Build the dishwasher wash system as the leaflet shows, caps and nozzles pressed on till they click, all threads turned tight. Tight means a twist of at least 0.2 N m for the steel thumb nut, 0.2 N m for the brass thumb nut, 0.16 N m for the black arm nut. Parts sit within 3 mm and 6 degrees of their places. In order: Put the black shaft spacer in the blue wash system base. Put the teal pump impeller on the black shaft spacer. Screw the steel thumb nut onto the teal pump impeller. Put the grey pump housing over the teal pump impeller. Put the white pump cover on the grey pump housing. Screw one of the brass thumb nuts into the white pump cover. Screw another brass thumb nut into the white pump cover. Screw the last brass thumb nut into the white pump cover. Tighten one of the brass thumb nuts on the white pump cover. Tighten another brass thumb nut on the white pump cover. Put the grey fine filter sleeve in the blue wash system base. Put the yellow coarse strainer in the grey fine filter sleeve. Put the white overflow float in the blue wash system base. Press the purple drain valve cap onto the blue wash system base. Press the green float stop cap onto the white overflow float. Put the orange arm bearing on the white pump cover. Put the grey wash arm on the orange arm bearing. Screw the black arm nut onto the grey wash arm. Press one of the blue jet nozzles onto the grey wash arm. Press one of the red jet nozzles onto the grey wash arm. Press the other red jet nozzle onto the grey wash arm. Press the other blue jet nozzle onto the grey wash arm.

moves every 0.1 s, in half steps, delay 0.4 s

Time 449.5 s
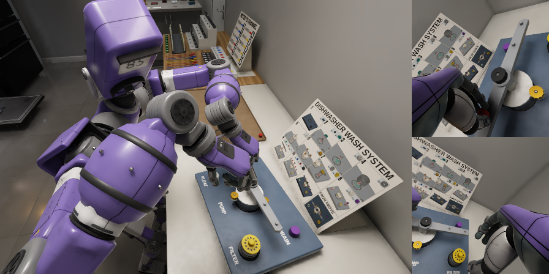C541 R511599322500600500599500489039t515520625i524574626m506574626r490540566e445582270 L530641375495598517405490530010t516466624i524442625m507440625r490458556e513593450

L499502504491500498500
L499504507483500495500
L498504509477500493500
L497506506478500494500e492514539
L499504504487500496500
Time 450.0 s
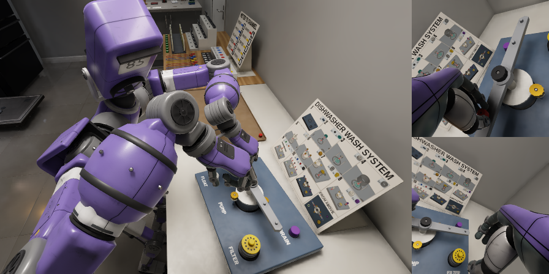C541 R511599322500600500599500489039t515520625i524574626m506574626r490540566e445582270 L530641375495599516405490530010t515467624i523443625m506441625r490457556e512594451

hold
L500504500
hold
L500504500500500500500t500487496m500506497
L500506503496500496500t502478492i498509497m500510495r500500501
